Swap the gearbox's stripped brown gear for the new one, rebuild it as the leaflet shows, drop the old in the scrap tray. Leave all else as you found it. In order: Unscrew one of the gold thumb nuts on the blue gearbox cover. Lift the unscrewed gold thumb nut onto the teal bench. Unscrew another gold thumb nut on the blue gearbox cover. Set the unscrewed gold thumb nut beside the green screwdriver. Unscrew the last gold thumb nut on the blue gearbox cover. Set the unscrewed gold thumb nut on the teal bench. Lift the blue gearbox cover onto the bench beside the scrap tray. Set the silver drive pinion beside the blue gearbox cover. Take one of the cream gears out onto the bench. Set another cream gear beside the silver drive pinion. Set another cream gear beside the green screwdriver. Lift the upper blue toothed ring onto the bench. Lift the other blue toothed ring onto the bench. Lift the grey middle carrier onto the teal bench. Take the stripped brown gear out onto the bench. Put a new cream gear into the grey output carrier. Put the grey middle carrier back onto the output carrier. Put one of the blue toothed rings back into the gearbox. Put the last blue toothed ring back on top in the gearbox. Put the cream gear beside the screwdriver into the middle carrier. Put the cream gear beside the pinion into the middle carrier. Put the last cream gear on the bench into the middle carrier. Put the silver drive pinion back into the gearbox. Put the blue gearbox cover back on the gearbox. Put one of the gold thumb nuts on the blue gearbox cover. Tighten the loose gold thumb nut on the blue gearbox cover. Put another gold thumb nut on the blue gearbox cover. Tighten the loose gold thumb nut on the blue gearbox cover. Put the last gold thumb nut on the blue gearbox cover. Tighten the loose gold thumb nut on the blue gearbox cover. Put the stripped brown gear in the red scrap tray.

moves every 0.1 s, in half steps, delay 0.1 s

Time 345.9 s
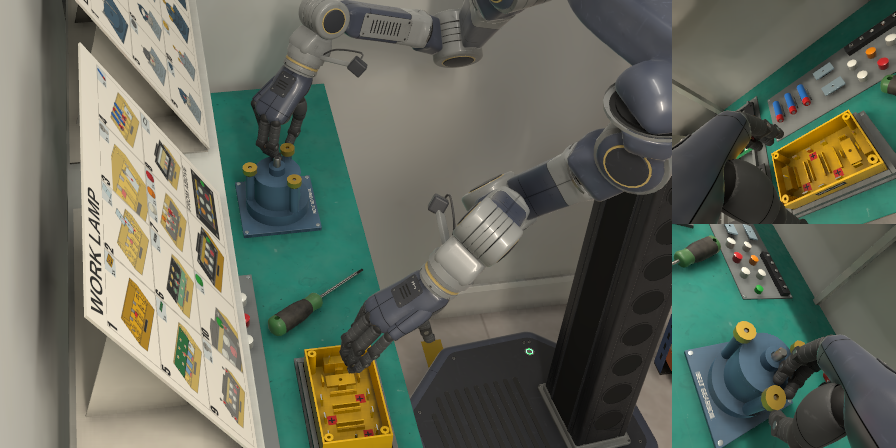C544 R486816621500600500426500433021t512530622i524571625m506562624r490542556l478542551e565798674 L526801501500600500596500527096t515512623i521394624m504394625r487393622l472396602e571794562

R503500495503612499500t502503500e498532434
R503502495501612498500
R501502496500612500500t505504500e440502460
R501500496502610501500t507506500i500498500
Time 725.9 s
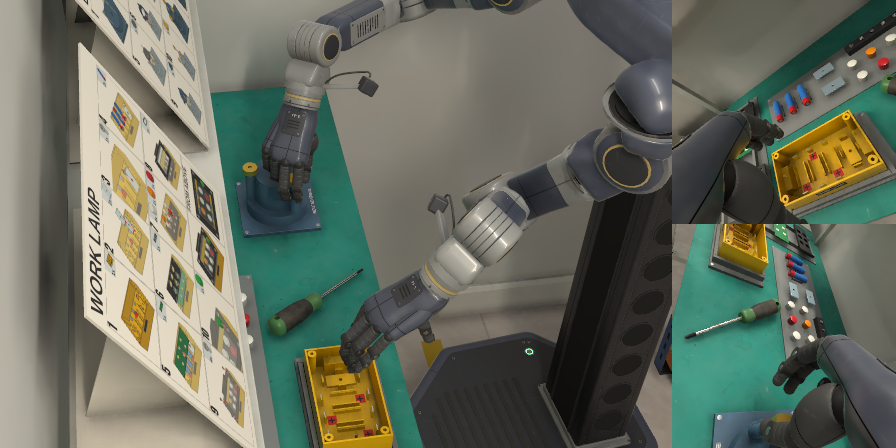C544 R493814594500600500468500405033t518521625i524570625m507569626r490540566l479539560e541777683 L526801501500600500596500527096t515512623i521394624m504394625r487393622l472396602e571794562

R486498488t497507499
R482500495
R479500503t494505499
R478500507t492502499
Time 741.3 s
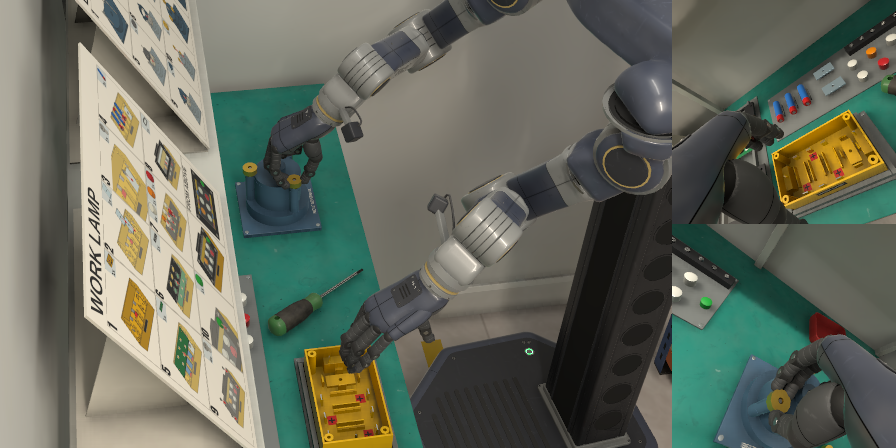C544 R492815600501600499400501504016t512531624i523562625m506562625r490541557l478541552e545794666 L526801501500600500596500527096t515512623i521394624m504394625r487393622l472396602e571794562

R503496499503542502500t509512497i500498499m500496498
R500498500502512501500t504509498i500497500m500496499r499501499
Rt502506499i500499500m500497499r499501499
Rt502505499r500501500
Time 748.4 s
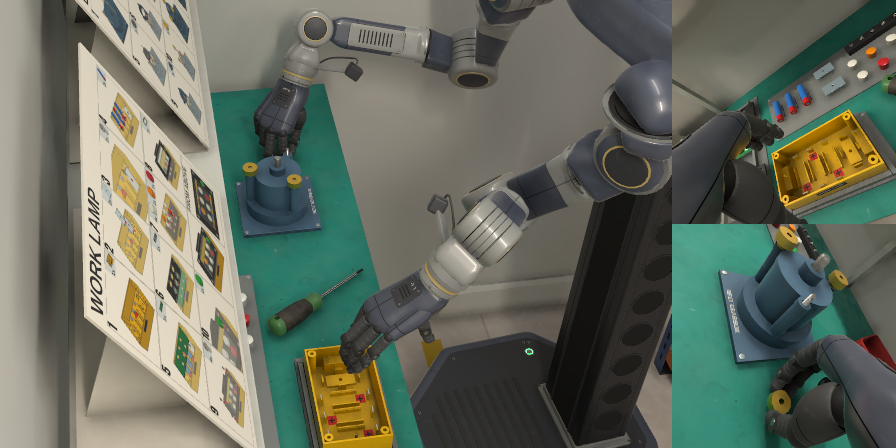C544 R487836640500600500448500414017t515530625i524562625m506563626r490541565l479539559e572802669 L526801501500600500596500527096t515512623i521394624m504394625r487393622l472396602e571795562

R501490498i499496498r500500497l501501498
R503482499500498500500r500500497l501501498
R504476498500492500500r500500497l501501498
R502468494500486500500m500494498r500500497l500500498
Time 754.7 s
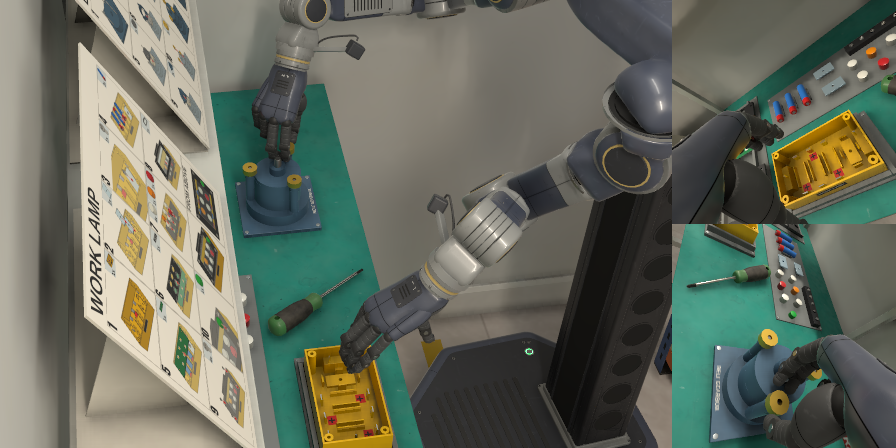C544 R488814620500600500464500407030t515525624i524570625m506569625r490541563l478539557e555780689 L526801501500600500596500527096t515512623i521394624m504394625r487393622l472396602e571794562

R535500502r500500502l500500502e523502508
R513500509
R482498517r500500501
R465498520
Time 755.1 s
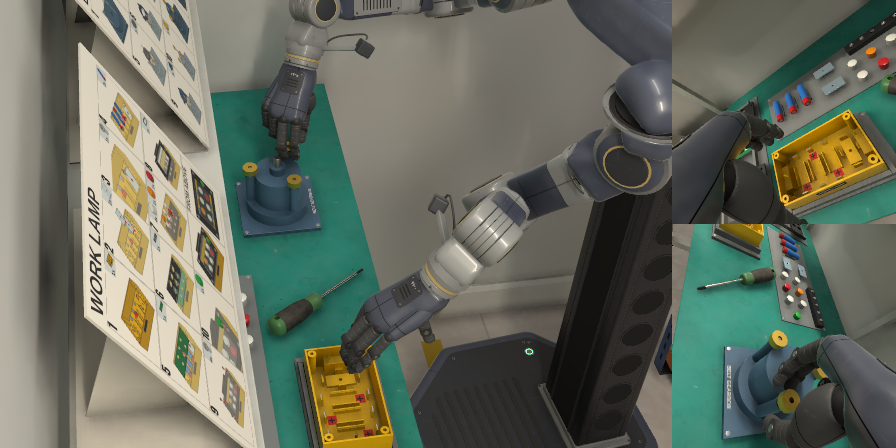C544 R491814621500600500464499407031t515524624i524569625m507572626r490541566l478539559e559781690 L527801501500600500596500527096t515512623i521394624m504394625r487393622l472396602e571795562

R463500523m499496498
R471500529m499496498
R484500535i499495499m500499499
R508498532i499493499
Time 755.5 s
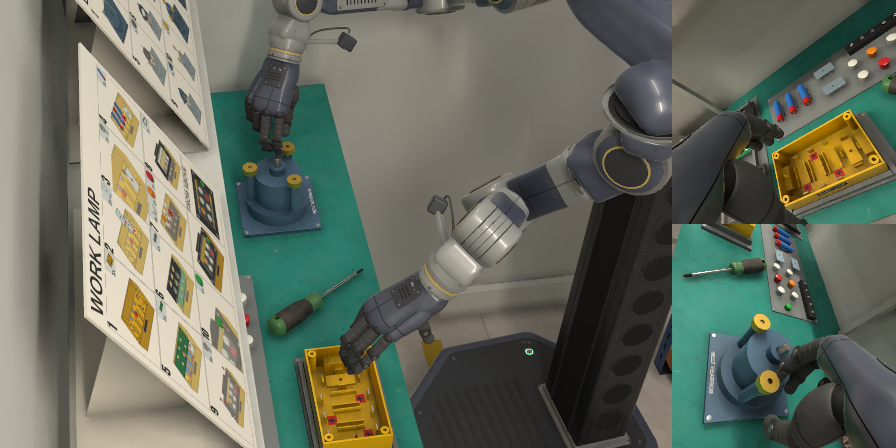C544 R484814626500600500464500407032t515525624i524574626m506569625r490540566l478539559e555779690 L526801500500600500596500527096t515512623i521394624m504394625r487393622l472396602e571795562

R528498523i499492499m500501501
R540498505
R545500489
R544500481i502501500e522504503
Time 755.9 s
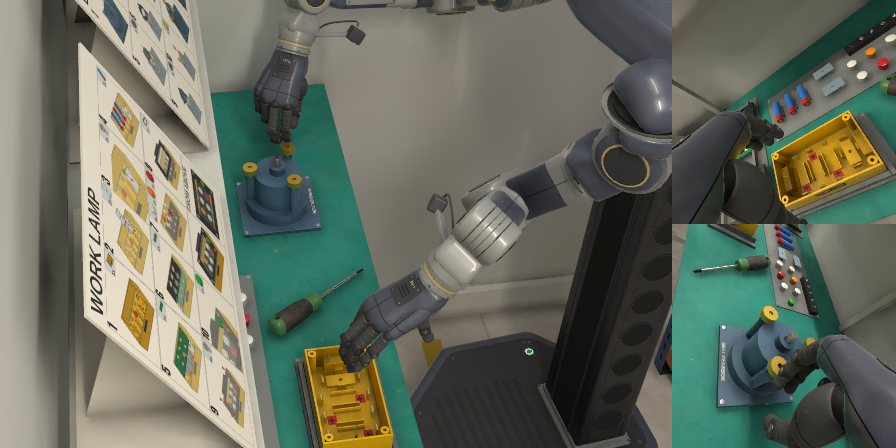C544 R489814630499600500464499407027t515525624i522564624m506570625r490540566l478539559e561780691 L526801501500600500596500527096t515512623i521394624m504394625r487393622l472396602e571795562

R539500478i502503500
R534502467i501503500
R521504461m502508502
R496504466m501510503
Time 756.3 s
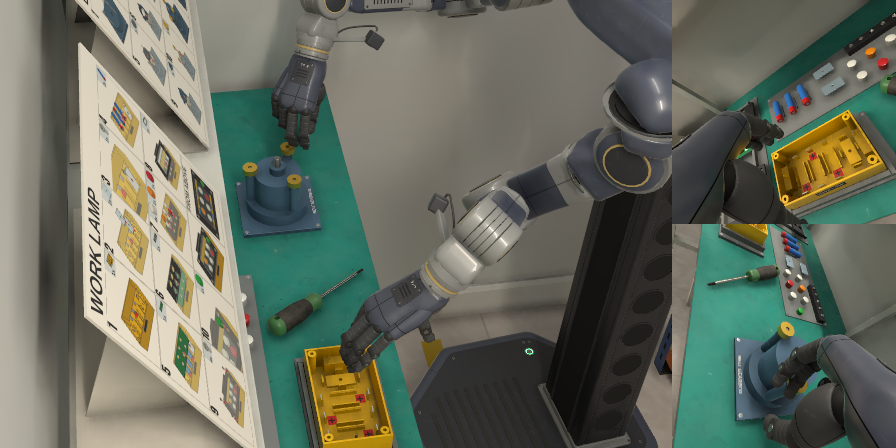C544 R496814626499600500464499407026t515525624i524568625m506563623r490540566l478539559e566782692 L527801501500600500596500527096t515512623i521394624m504394625r487393622l472396602e571795562

R475502476m501510503
R464500493
R461498508i500501501
R464498514m499499500
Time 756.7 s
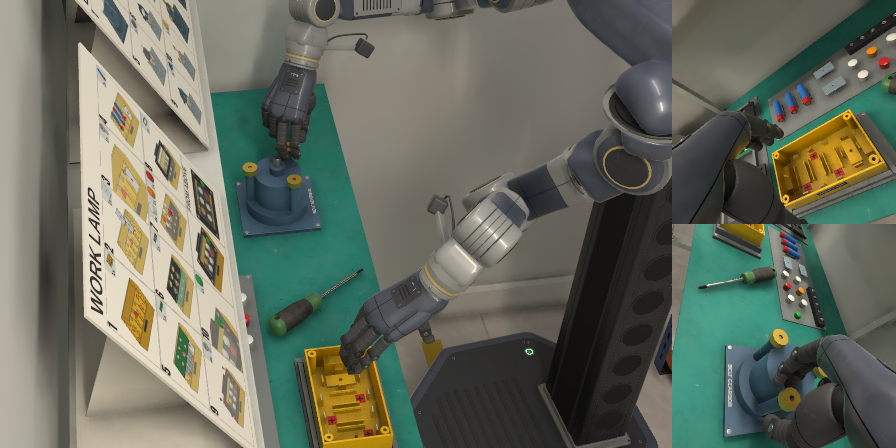C544 R491814622500600500464500407032t515525624i524569625m507575627r490540566l478539559e559781690 L526801500500600500596500527096t515512623i521394624m504394625r487393622l472396602e571795562

R469498518m499497499
R474500528i498497499m499496499
R487500534i498494499m500496499
R508500532i498493498e517494511
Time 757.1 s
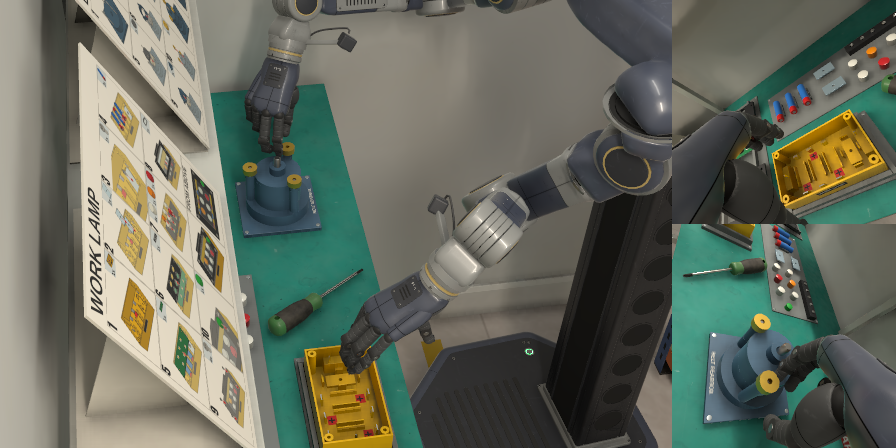C544 R484814626500600500464500407033t515525624i524574626m506571626r490540566l478539559e555780690 L526801500500600500596500527096t515512623i521394624m504394625r487393622l472396602e571795562

R529498522i499493499
R540498505
R544500491i501497500
R544500481i502501500
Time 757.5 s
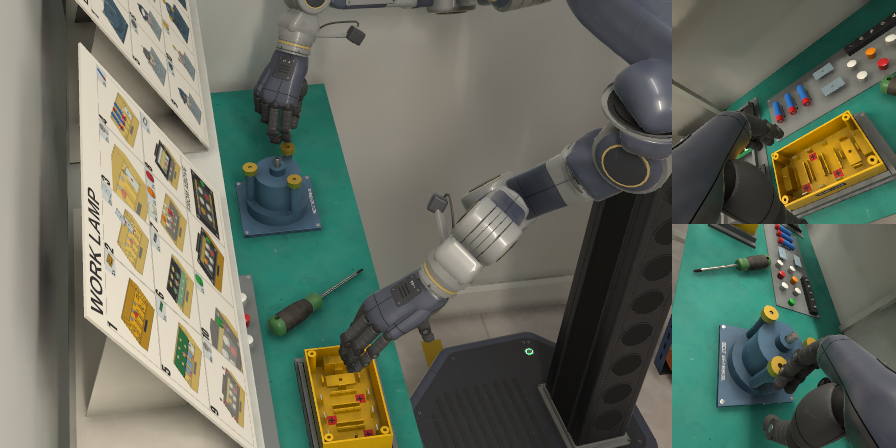C544 R489814630499600500464500407028t515524624i522564624m506570625r490540566l478539559e561780692 L526801501500600500596500527096t515512623i521394624m504394625r487393622l472396602e571795562

R540500476i502503500
R535502466i501503500
R521502461i500503501m501508503
R497504465m501510503
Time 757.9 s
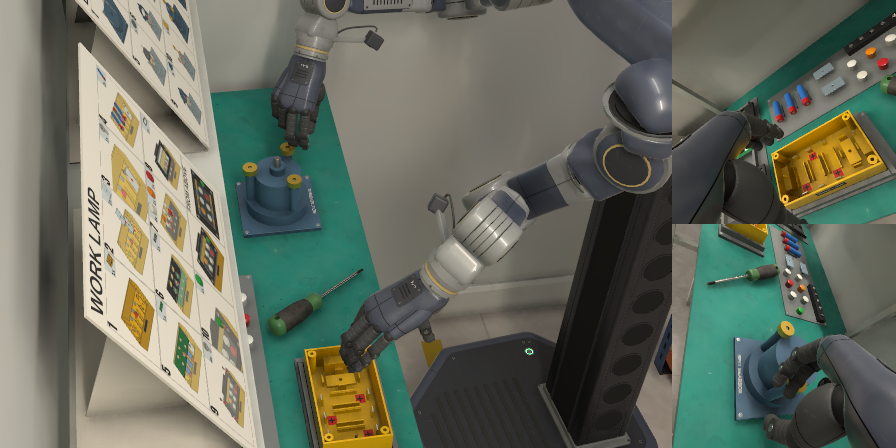C544 R496814626499600500464499407026t515525624i524568625m506563623r490540566l478539559e566782691 L527801501500600500596500527096t515512623i521394624m504394625r487393622l472396602e571795562

R476504475m501510503
R464502493m500508502
R460500507m500505501e466484501
R461498515m499500500
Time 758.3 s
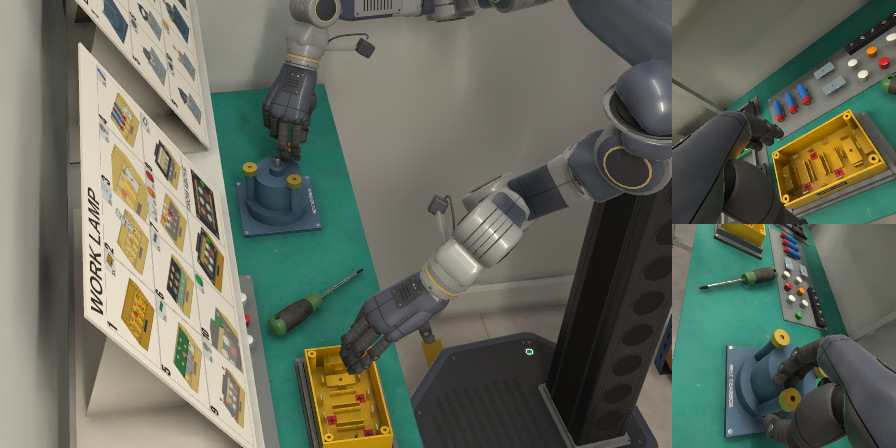C544 R491815622500600500465500406032t515525624i524569626m507575627r490540566l478539559e560782689 L526801500500600500596500527096t515512623i521394624m504394625r487393622l472396602e571795562

R469498518500500500500m499498500
R475498527m499496499
R487500534i499494499m500495499
R508500532i499492498
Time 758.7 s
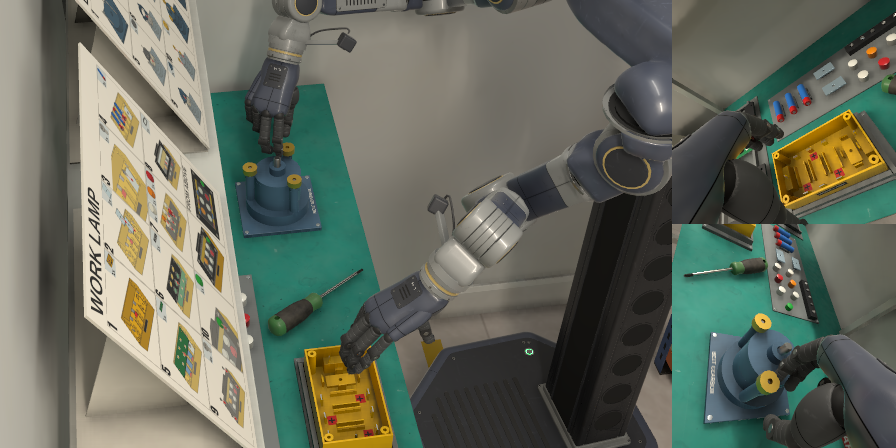C544 R485814625500600500465500406034t515525624i525575626m506573626r490540566l478539559e555779690 L526801500500600500596500527096t515512623i521394624m504394625r487393622l472396602e571795562

R529498522i499491498
R542498506
R545498489i500496500
R544500481
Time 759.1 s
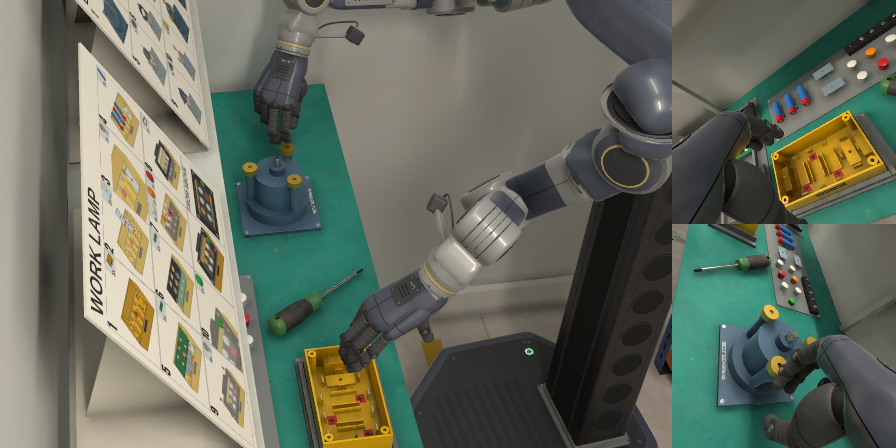C544 R489814630500600500464500407028t515525624i523565624m507569625r490540566l478539559e561781691 L526801501500600500596500527096t515512623i521394624m504394625r487393622l472396602e571795562

R540500476i501502501e519504501
R534502467i501504500m501505501
R520504463i501504500m501508502
R499504466m501510503
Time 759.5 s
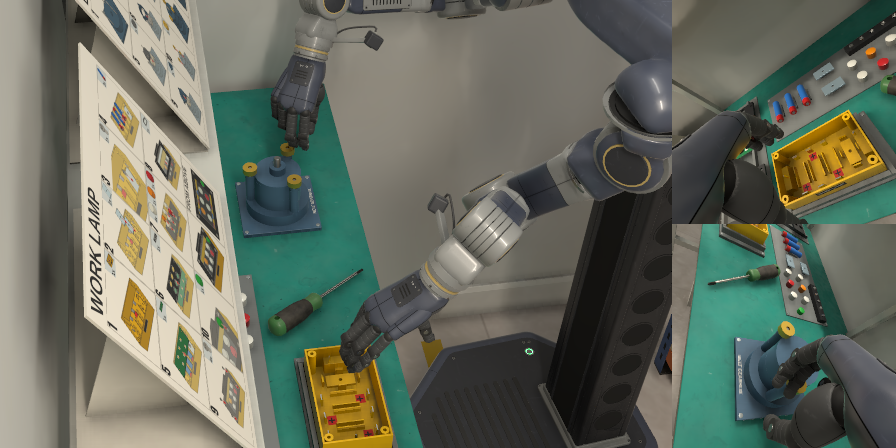C544 R495814627499600500464500407025t515525624i524567625m506563623r490540566l478539559e565782691 L526801501500600500596500527096t515512623i521394624m504394625r487393622l472396602e571794562

R478502476m501510503
R464500493m500507502
R462500506
R464500514m499499500
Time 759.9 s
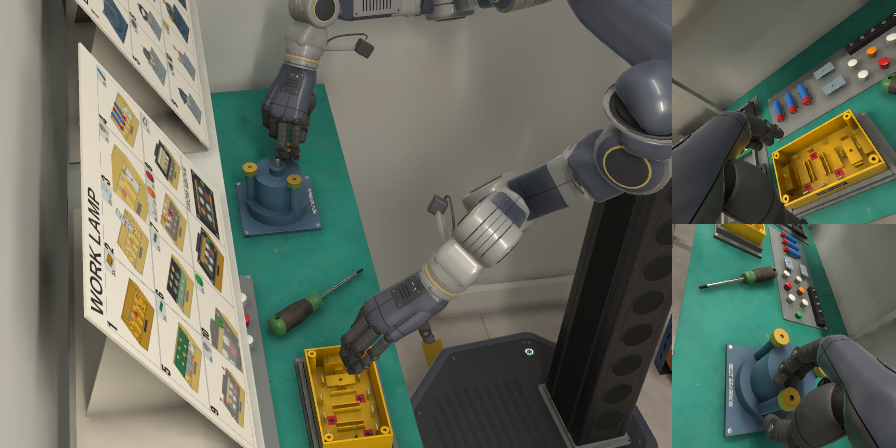C544 R491815622500600500465500406032t515525624i524569625m507575626r490540566l478539559e560782689 L526801500500600500596500527096t515512623i521394624m504394625r487393622l472396602e571794562

R470498513m499497500
R491498496i499497500m499496499
R515498477i498495500m500496499
R519498479i499495500
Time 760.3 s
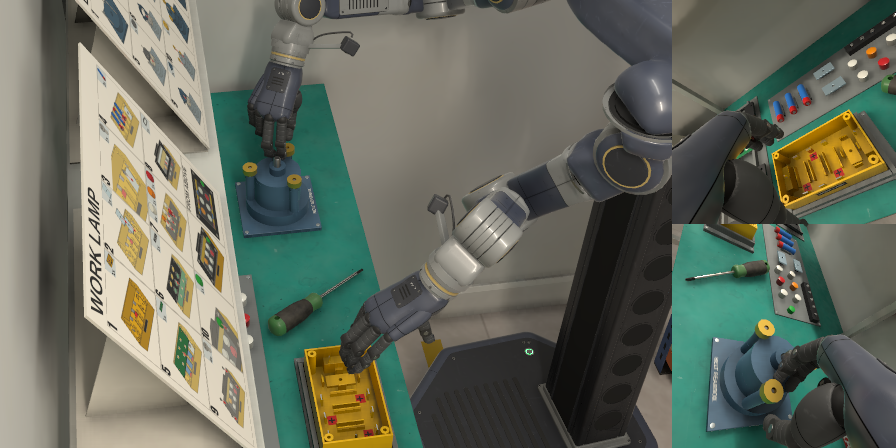C544 R487815622500600500465500406032t515525624i524571625m506572626r490540566l478539559e555781689 L526801501500600500596500527096t515512623i521394624m504394625r487393622l472396602e571794562

Ri500499500
Rm500499500
Ri500501500
R507500497i500501500
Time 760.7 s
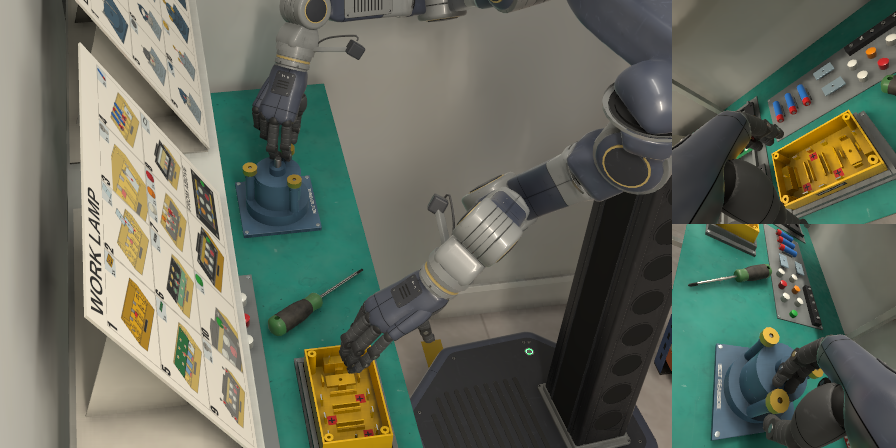C544 R488815620500600500464500407029t515525624i524568625m506569625r490540566l478539559e556781688 L526801501500600500596500527096t515512623i521394624m504394625r487393622l472396602e571794562

R521500497e513500506
R533500500
R514498507
R484500513
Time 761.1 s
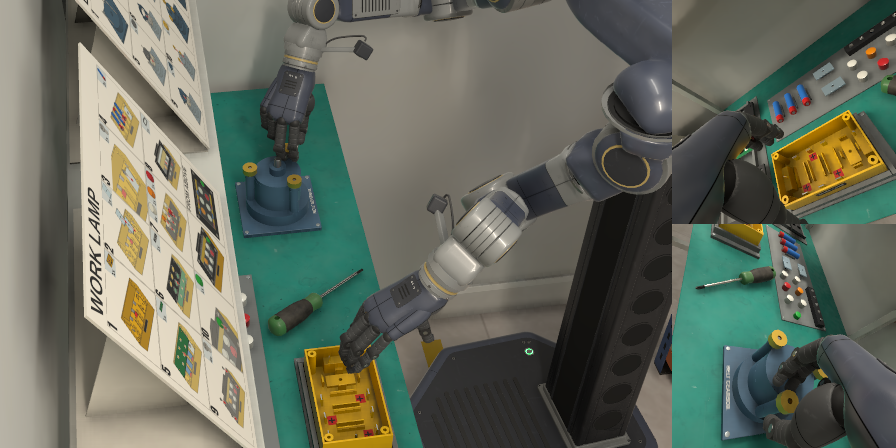C544 R492815621500600500464500407031t515525624i524569625m506571626r490540566l478539559e559782689 L526801501500600500596500527096t515512623i521394624m504394625r487393622l472396602e571795562

R466500518m500497499
R464500522
R473498530m500497499
R487500534i499495499m500499500
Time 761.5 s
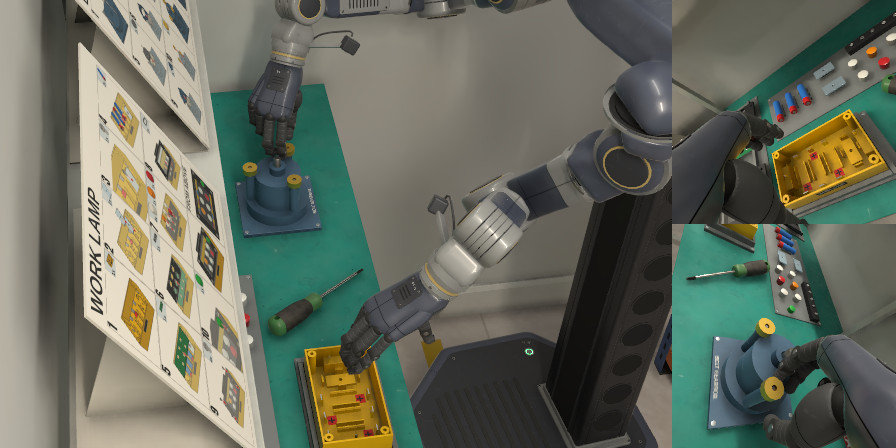C544 R485815624500600500465500406032t515525624i525574626m506569625r490540566l478539559e556781689 L526801500500600500596500527096t515512623i521394624m504394625r487393622l472396602e571795562

R507498533i499493499
R528498523i499492499m500501500
R542498506i499492499e531504508
R547500490i501494499e527504506
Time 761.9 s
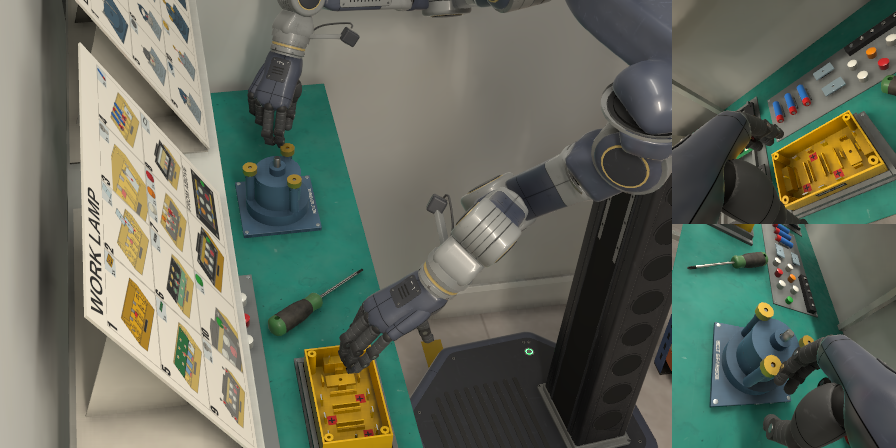C544 R487815630500600500464500407029t515525624i522568625m506569625r490540566l478539559e559781690 L526801501500600500596500527096t515512623i521394624m504394625r487393622l472396602e571795562

R544500481
R540500476i501502500
R535502466i501503501
R521502461i500504501m501508503
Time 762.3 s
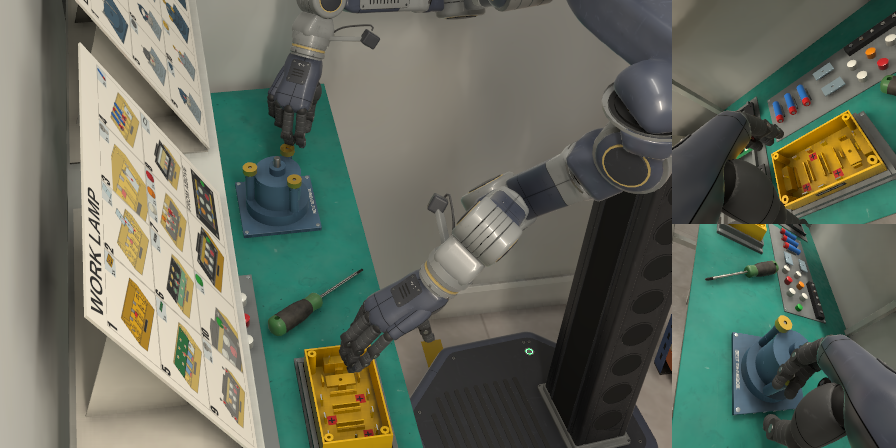C544 R494814628499600500463500407025t515525624i523565625m505563623r490540566l478539559e565782691 L526801501500600500596500527096t515512623i521394624m504394625r487393622l472396602e571795562

R496502466m501510504
R475502476m501509503
R462500485
R459498490
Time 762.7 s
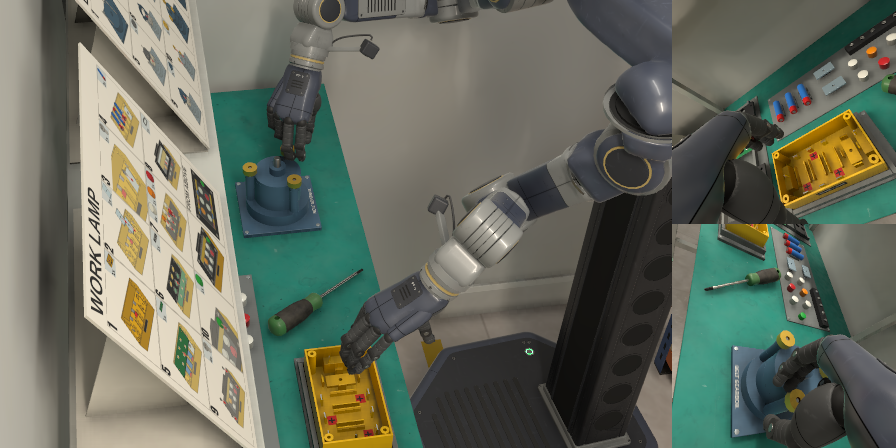C544 R493815621500600500465500406031t515525624i523569626m507573626r490540566l478539559e561783689 L526801500500600500596500527096t515512623i521394624m504394625r487393622l472396602e571795562

R476498493m499499500
Rm499503500
Rm499502500
hold
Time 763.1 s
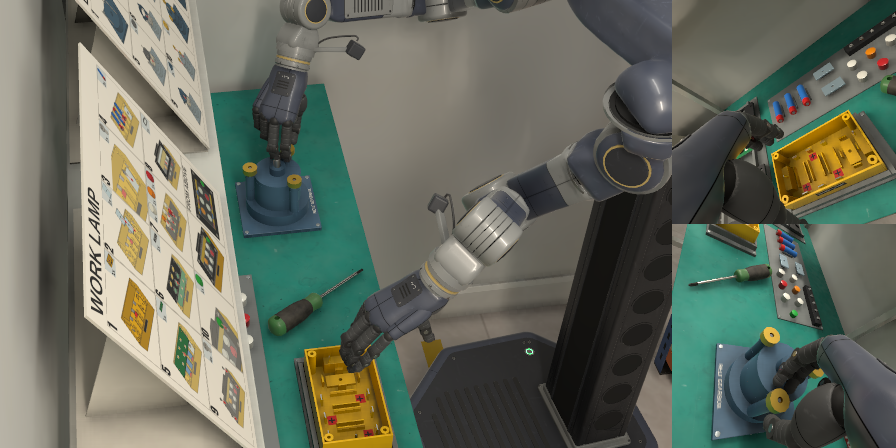C544 R488815620500600500464500407029t515525624i523569626m507569625r490540566l478539559e556782688 L526801501500600500596500527096t515512623i521394624m504394625r487393622l472396602e571795562

hold
R506498499500496500500m500503501
R504500498500484500500
R504500498503448499500
